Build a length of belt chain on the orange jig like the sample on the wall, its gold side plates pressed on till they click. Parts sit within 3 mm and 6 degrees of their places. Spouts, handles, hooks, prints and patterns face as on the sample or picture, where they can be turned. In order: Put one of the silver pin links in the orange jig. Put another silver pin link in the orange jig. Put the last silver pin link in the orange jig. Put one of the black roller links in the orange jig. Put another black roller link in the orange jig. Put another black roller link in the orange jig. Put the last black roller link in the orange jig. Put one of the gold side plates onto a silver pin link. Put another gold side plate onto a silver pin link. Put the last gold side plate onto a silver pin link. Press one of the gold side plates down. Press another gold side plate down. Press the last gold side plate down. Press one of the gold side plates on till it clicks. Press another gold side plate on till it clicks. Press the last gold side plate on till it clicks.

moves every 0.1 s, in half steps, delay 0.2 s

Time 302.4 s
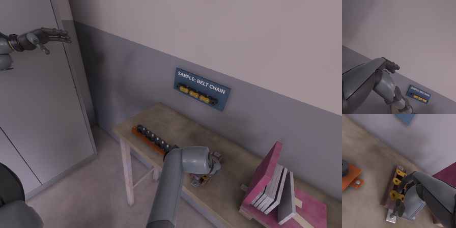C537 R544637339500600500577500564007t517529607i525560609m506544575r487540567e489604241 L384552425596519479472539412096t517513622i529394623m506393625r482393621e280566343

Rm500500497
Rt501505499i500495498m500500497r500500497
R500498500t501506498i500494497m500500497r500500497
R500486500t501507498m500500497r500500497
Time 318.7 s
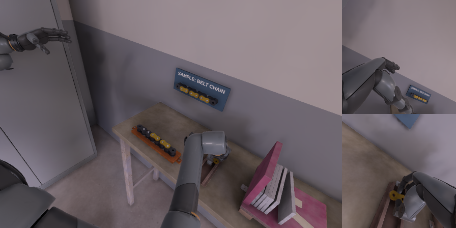C537 R560638358500600500573500568006t517529607i525560609m506544570r487540563e503595259 L384552425596519479472539412096t517513622i529394623m506393625r482393621e280566343

R472462509508500494500t500503499i499495498m500501498r500501498
R448460518513502490500t500504499i499494498r500501498
R426464525517502486500t501505498i500493497m500500497r500501497
R415466531522502483500t501507497i500493497m500500497e476528478
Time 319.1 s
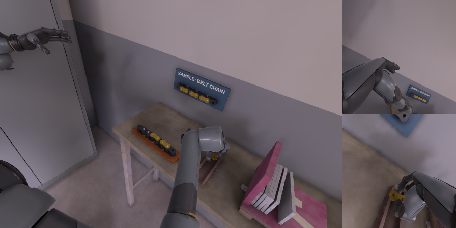C537 R556631360503600504573495568006t517529608i525559609m506544568r487541560e503595258 L384552425596519478472539412096t517513622i529394623m506393625r482393621e280566343

R409470533524502482500
R409472533522502483500m500501498r500501498
R406478533522502483500
R405484534522502486500
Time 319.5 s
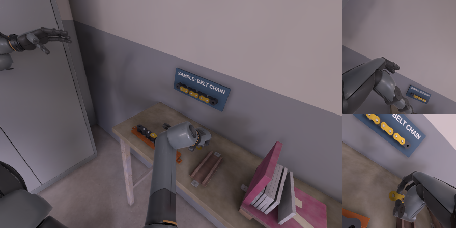C537 R537624367516597520572475564006t517529608i525559609m506544565r487542558e498601253 L384552425596519478472539412096t517513622i529394623m506393625r482393621e280566343

R406490538508502497500e481530535
R408494541491502507500e499516564
R411502542481502515500e500512581
R411508542476502518500e493512592
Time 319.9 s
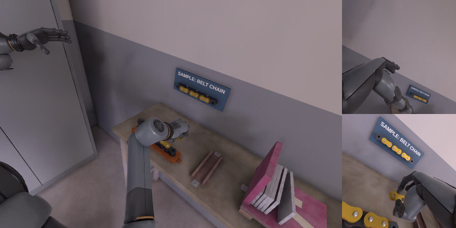C537 R517621375523593529572464560007t517529608i525559609m506545564r486543556e491609257 L384552424596519479472539412096t517513622i529394623m506393625r482393621e280566343

R410512540475502520500e485512595
R411514539476502518500e479510593
R420514537478502517500e474506584
R432514530481502515500
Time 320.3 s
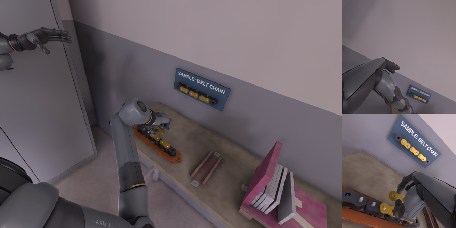C537 R497623383510599512576484563007t517529608i525559609m506545564r486543556e489612276 L384552425596519479472539412096t517513622i529394623m506393625r482393621e280566343

R456518519489502511500
R481520508
R494512502498500501500
R500504500
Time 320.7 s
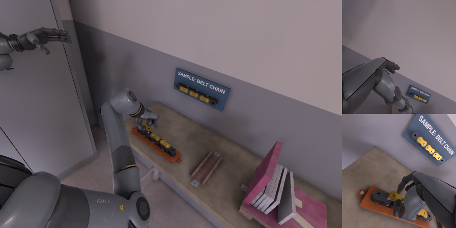C537 R484627388501600500578499562007t517529608i525559609m506545564r486543556e483614291 L384552425596519479473539412096t517513622i529394623m506393625r482393621e280566343

R500500500
hold
hold
hold
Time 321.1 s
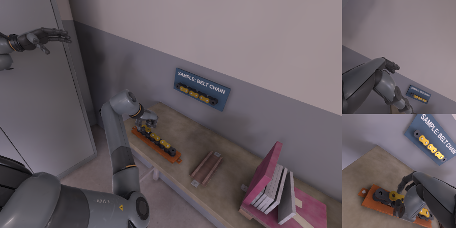C537 R484628388501600500578499562007t517529608i525559609m506545564r486543556e483614291 L384552425596519479472539412096t517513622i529394623m506393625r482393621e280566343

hold
hold
R500498500
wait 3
R501506502493500508500
R501512502489502511500
R501514502491502507500
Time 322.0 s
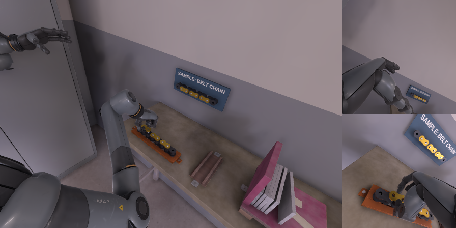C537 R484628388501600500578499562007t517529608i525559609m506545564r486543556e483614291 L384552425596519478472539412096t517513622i529394623m506393625r482393621e280566343

R500514500
R500510500
hold
hold
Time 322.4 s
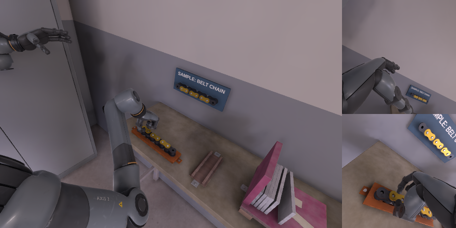C537 R484631389495600493579508561007t517529608i525559609m506545564r486543556e482614293 L384552425596519479472539412096t517513622i529394623m506393625r482393621e280566343

hold
Rt501504499i500496499
R499502498t501500500i500499500
Rt500499500i500501500
R500500500t500498500i500502500
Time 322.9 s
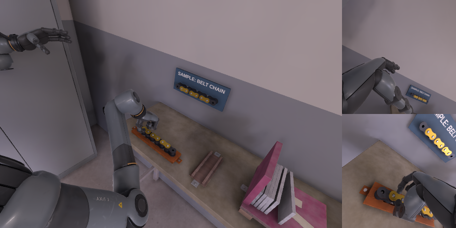C537 R484631389496600494579508561007t517529608i525559609m506545564r486543556e482614293 L384552425596519479472539412096t517513622i529394623m506393625r482393621e280566343

Rt500497500i501503500
Rt500495500i501507500m500499503r500499502
Rt500498500m500499506r500499505
R500498500m500498507r500499505
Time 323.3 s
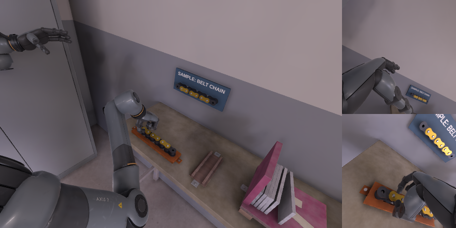C537 R484632389496600494579507561010t517527608i525561610m506545564r486543556e482614293 L384552425596519479472539412096t517513622i529394623m506393625r482393621e280566343

R500492500t500501500m500500507r500499505
R500486500m500500505r500499505
R500482500r500499504
R499480498502502499500t500503499i500496499m500500502r500499503
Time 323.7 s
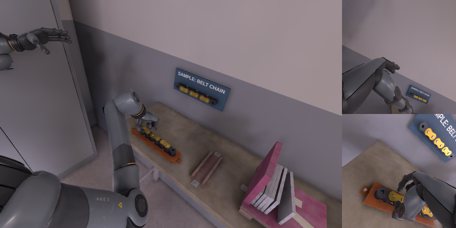C537 R484631389496600494579507561014t517525608i526567610m506543571r487542562e482614293 L384552425596519479472539412096t517513622i529394623m506393625r482393621e280566343

R499486498508506491500t500506499i499494499
R499494498514510482500
R499500498516514478500t500503500i500495500
R499500498517516476500i500495500
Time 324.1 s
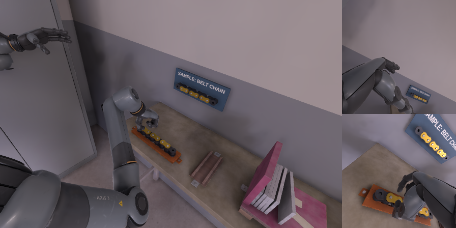C537 R484627389498600496580504560010t517527607i525563609m506544575r487540566e482614294 L384552425596519478472539412096t517513622i529394623m506393625r482393621e280566343

R497500500517516476500t500501500i500495500
R497500500515514480500t500502500i500495500
R497500500509508488500t500504500i500495500
Rt500504500i500495500
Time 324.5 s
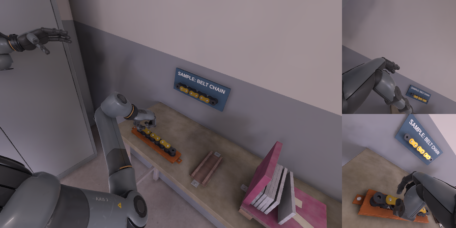C537 R484627389516598508585482549003t517531607i525557609m506544575r487540567e482615291 L384552425596519478472539412096t517513622i529394623m506393625r482393621e280566343

R500500500t500505500
Rt500504500
Rt500504500
Rt500504500
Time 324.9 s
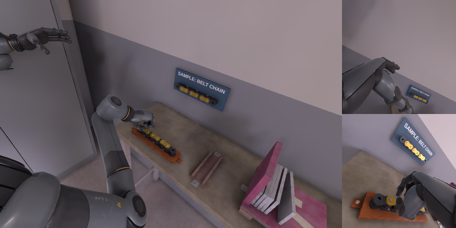C537 R484627389522597511586476545000t517536608i524551609m506544575r487540567e481615291 L384552425596519479472539412096t517513622i529394623m506393625r482393621e280566343

Rt500505500
Rt500501499i500498499
R500502500t501502498i500497498m500500498r500500498
R500510500m500500497r500500497e506498495
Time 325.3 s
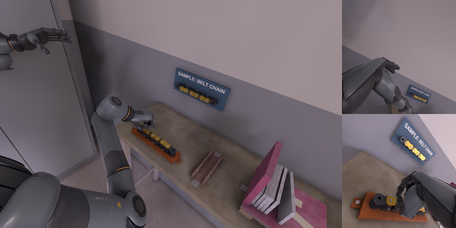C537 R484627389521597511586476546000t517540608i524551609m506544575r487540567e481615291 L384552425596519479472539412096t517513622i529394623m506393625r482393621e280566343

R502520499m500500497r500500497
R502526499t500502499m500500497r500500497
R502530499m500500497r500501498
R500526500
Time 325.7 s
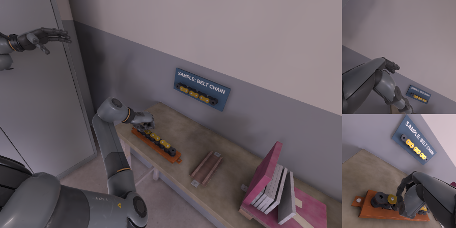C537 R484630389521597511586476546000t517539607i524550608m506544572r487540563e482615291 L384552425596519479472539412096t517513622i529394623m506393625r482393621e280566343

R502530499t501505499i499494497
R503534500t502508497i499489494m500500498r500501498
R503536500t502509497i499489494m500500497r500500497
Ri499489494m500500497r500500497
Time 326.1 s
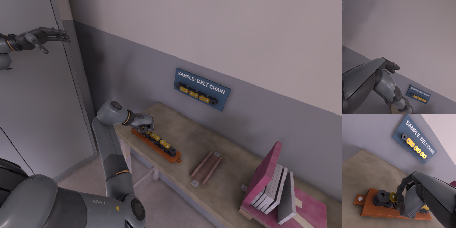C537 R484632389522597513586475545000t517541605i524551608m506544569r487541562e481615290 L383551424596519479473539412096t517513622i529394623m506393625r482393621e280566343

Rt503508497m500500497r500501497
Rt503507497i499490495r500501498
Ri499491495m500501498
Rr500501499
R504526499m500501499
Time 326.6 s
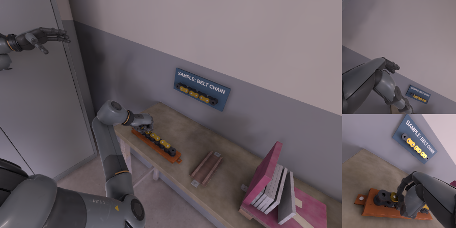C537 R483632389522597513586475545000t516542604i524550606m506544564r487542557e481616290 L383551424596519479473539412096t517513622i529394623m506393625r482393621e280566343

R504510499t502506498
R511494494i499492496m500500499
R525476483
R539468469t502505497i499494496m500500499r500500499e526488472
R550480456t501500500i500498499m500501497r500501498e531488453
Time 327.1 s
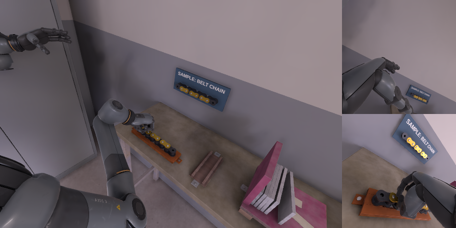C537 R485631388521597511586476546000t515542605i524549607m506545563r486543557e482616290 L384552425596519478472539412096t517513622i529394623m506393625r482393621e280566343

R548504457t500496501i500502501m500501498
R532524473m500500502r500499501
R514534489i500502500m500499505r500498503
R504534499t502503499i500497498m500499505r500498505
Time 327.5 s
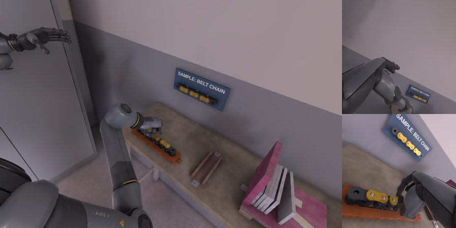C537 R495629380521597511586476546000t515539605i524551608m506546561r486544555e487614280 L384551424596519478472539412096t517513622i529394623m506393625r482393621e280566343

R500530500t502508497i499492495m500499503r500499503
R503532500t503509498i499490494m500500499r500501500
R504534502r500501498
hold
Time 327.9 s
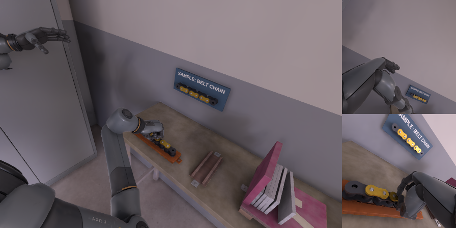C537 R495632379522597513585475545000t515541603i524551607m506544567r487542559e487614277 L383551424596519479473539412096t517513622i529394623m506393625r482393621e280566343

Rt504507499i499492497m500500499r500500498
Rm500500499
hold
R507524502t505508500 L508502507
R507508502
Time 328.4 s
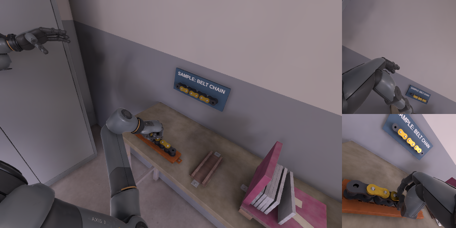C537 R495632379522597513585475545000t514542602i524547605m506545564r486542557e486614277 L383551424596519479473539412096t517513622i529394623m506393625r482393621e280566343

R515492496
R527476486i499492496e516488488 L505502503
R538470470i499492495e521484471
R547482456t504505498i500495496r500500501e519484452
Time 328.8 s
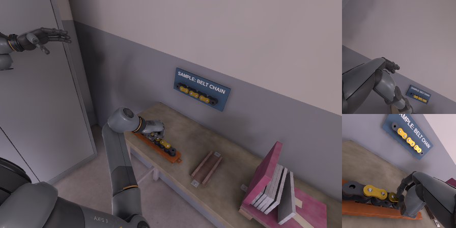C537 R498630378521597511586476546000t515543605i524548608m506545564r486542556e488613276 L384552425596519478472539412096t517513622i529394623m506393625r482393621e280566343

R546502459t504504499i500497497m500500501r500500502e512488447
R532522475i500496497m500500502e505494461
R515534490t504508497i499492495
R505536496i499491494
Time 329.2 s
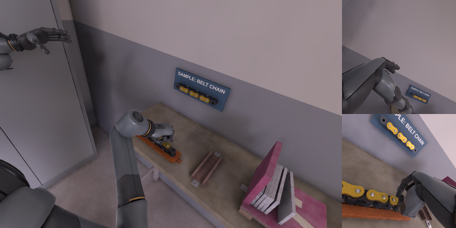C537 R506628370521597511586476546000t515543605i524549608m506545564r487542558e491611268 L384551424596519478472539412096t517513622i529394623m506393625r482393621e280566343

R499530498t504507497i499493495m500500498r500500498
R499534498t504508497i499491495
R500536500i499490495
hold
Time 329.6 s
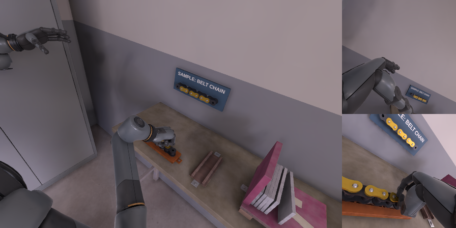C537 R507632369522597513585474545000t515545604i524549607m506545565r486542557e490611265 L383551424596519479473539412096t517513622i529394623m506393625r482393621e280566343

hold
R502516499
R502498499t504504499i499494497m500500502r500500502
R502478499499498498500t503494502i500504500m500500506r500499505
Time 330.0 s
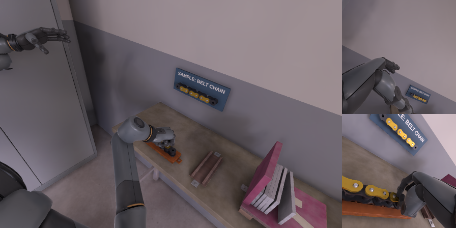C537 R507632369522597513586474545000t514545604i524549606m506545564r486542556e490611265 L383551424596519479473539412096t517513622i529394623m506393625r482393621e280566343

R501458494502492496500t501484504i502517502m500499510r500497507e514486492
R499452483507482492500t501479503i502521501r500498507e519476465
R499458476509472488500t501476502i502523501m500500505r500500506
R499466473510468487500t501483502i501516502
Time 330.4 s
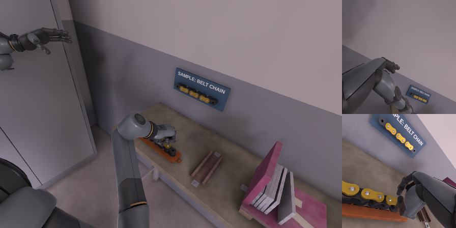C537 R508626369523596514583473549000t516535607i525559608m506544572r487540562e492610264 L384552425596519478472539412096t517513622i529394623m506393625r482393621e280566343

R500468474511468489500t501490501
R502470476510470490500
R500474480507474489500
R499486488505484493500r500499500
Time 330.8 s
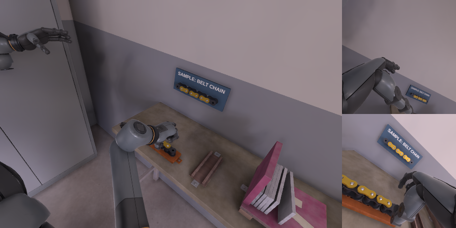C537 R507618363527593527566462565030t517515609i527579610m506544575r487541567e494604249 L384551425596519478472539412096t517513622i529394623m506393625r482393621e280566343

R499496496
hold
hold
hold
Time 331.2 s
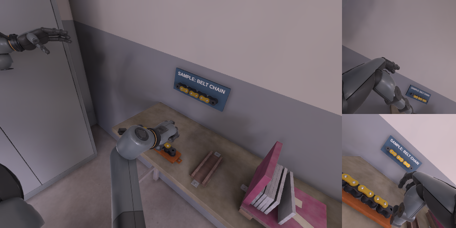C537 R507615361527591532558458570031t517514609i527579611m506544575r487540567e494599240 L384551425596519478472539412096t517513622i529394623m506393625r482393621e280566343

hold
R491504512498506501500t501505498i500495498
R480508526497510502500
R475508533497512505500t500504499e510518558
R472510532497512505500t500504500i500495500
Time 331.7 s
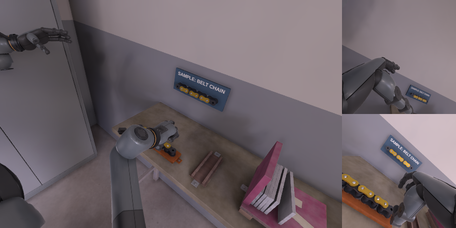C537 R506615362527591532559458569030t517515609i527578610m506544575r487540567e494600243 L384551424596519478472539412096t517513622i529394623m506393625r482393621e280566343

R472510532497512505500
R473508531497512505500t500503500i500495500
R472508532497512505500t500502500i500495500
R470510533494512505500t500502500i500495500
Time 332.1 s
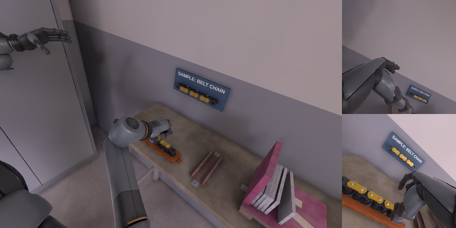C537 R501618369527593527567462564021t517520608i526571609m506544575r487540567e495605256 L384552425596519479473539412096t517513622i529394623m506393625r482393621e280566343

R470510533494512505500t500503500i500495500
R472508532497512505500t500503500i500495500
R473508531497514505500t500504500i500495500e486512559
R472508532497512505500t500504500i500495500
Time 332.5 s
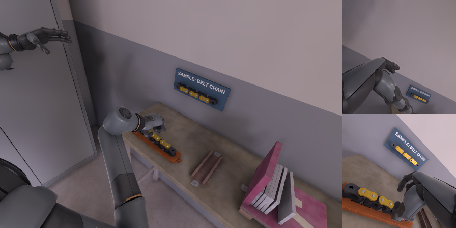C537 R494620376525594521574467558015t518523608i526565609m506544575r487540567e492610270 L384552425596519479473539412096t517513622i529394623m506393625r482393621e280566343

R473508534497512505500t500504500i500495500
R472510532497512505500t500504500i500495500
R473512531495512504500t500504500i500495500
R475516527495510504500t500503500i500495500
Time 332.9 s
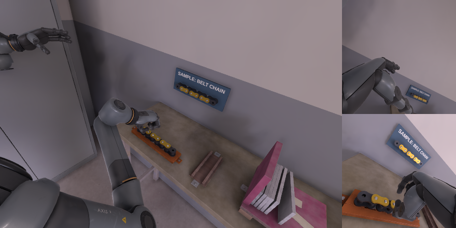C537 R488622383523596516581472551007t518528608i525559609m506544575r487540567e488613283 L384552425596519479472539412096t517513622i529394623m506393625r482393621e280566343

R485520517498506504500t500504500i500495500
R495522507t500504500i500496500
R500514500t500505500
Rt500505500
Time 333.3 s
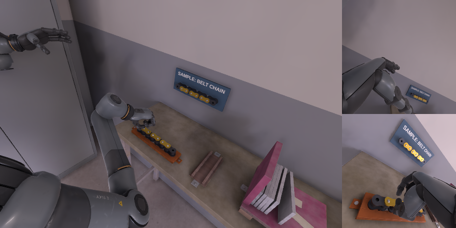C537 R483625389522597511586476546000t518532608i524553609m506544575r487540567e483614292 L384552425596519479473539412096t517513622i529394623m506393625r482393621e280566343

Rt500505500
Rt500505499
R502502499t500501499i500498499
R503510500t500502498i500497498m500500499r500501498
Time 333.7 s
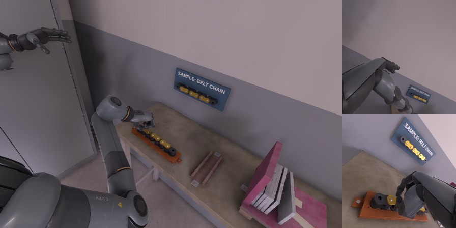C537 R483627389521597511586476546000t518538608i524551609m506544575r487540567e482615291 L384552425596519479472539412096t517513622i529394623m506393625r482393621e280566343

R503520500m500500497r500500497
R502528499r500500497
R502530499m500500497r500500497
R500530500t501504499i500496498m500500498e502500493
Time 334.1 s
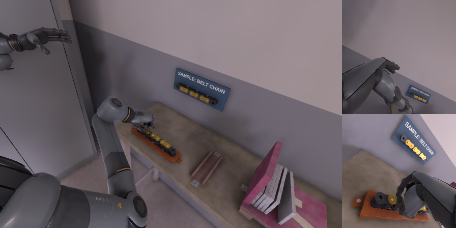C537 R484629389521597511586476546000t517539608i524550609m506544573r487540565e482615290 L384552425596519479472539412096t517513622i529394623m506393625r482393621e280566343

R503534500t501507498i499492496m500500497r500501498
R503536500t502510496i499489493m500500497r500500497
R504538502m500500497r500500497
R506538501m500500497r500500497
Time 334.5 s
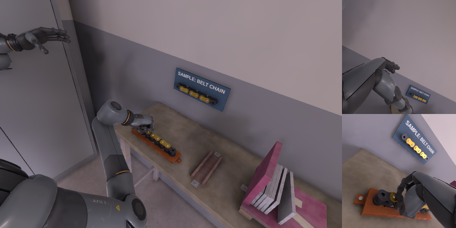C537 R483631389522597513585475545000t517541605i524551608m506544570r487541562e482615289 L383551424596519479473539412096t517513622i529394623m506393625r482393621e280566343

Rt503508497m500500497r500501498
Rm500500497r500501498
Rm500501498
R506534501i499490495r500501499
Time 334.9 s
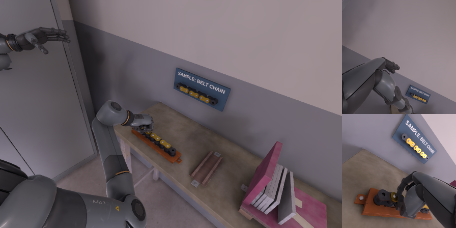C537 R483632389521597513586475545000t516541604i524550607m506544565r487542558e482615289 L383551424596519479473539412096t517513622i529394623m506393625r482393621e280566343

R506520501m500501499r500501499
R509502498t502508498
R519484488t502507497
R533468474i499492494
R548472460t502503498i500496497m500500498r500501498
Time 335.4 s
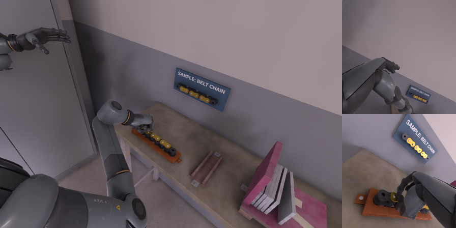C537 R484631389521597512586476546000t516541605i524549607m506545563r486543557e482615290 L384552425596519479473539412096t517513622i529394623m506393625r482393621e280566343

R554494453t500498500i500501499e528488445
R540518466t500497501i500502501m500499500r500500501
R519534485i500502500m500499503r500499503
R505538496m500499505r500498504
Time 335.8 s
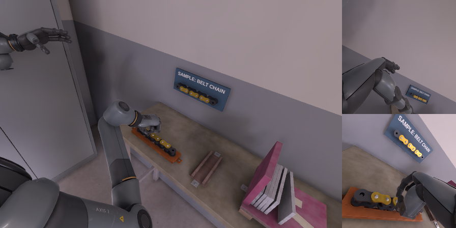C537 R493627381521597512586476546000t516540605i524550608m506545562r486543555e487614281 L384551424596519478472539412096t517513622i529394623m506393625r482393621e280566343

R500532500t501504499i500496498m500500505r500499503
R502536499t502507498i499492495m500500502
R504538502t502508498i499490494m500500499r500500499
R504538502m500500497r500501498
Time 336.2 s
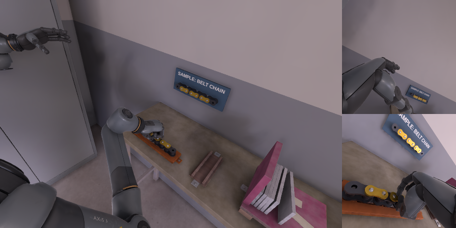C537 R495632379522597513585475545000t516540603i524552607m506544567r487542559e487614277 L383551424596519478473539412096t517513622i529394623m506393625r482393621e280566343

Rt503507499i499490496
Rm500501498r500501498
Rt504508499
R507532502t504508499
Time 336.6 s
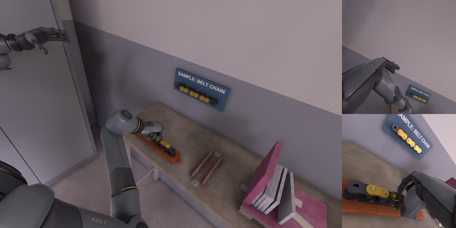C537 R495632379522597513585474545000t515541602i524551606m506544565r486543558e487614277 L383551424596519479473539412096t517513622i529394623m506393625r482393621e280566343

R507518502i499490495
R508502501t504509499i499489495
R520484490e514490492
R536468475499502498500t504509497
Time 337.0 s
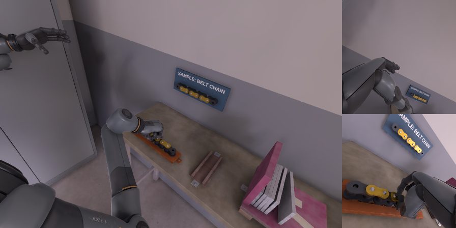C537 R495632379521597512586476546000t515541604i524549607m506545564r486543556e487614277 L383551424596519479473539412096t517513622i529394623m506393625r482393621e280566343

R548472460t504509496
R551492455t504508497i500492495
R537518466t504507497r500500501
R519534485i500493495m500499501
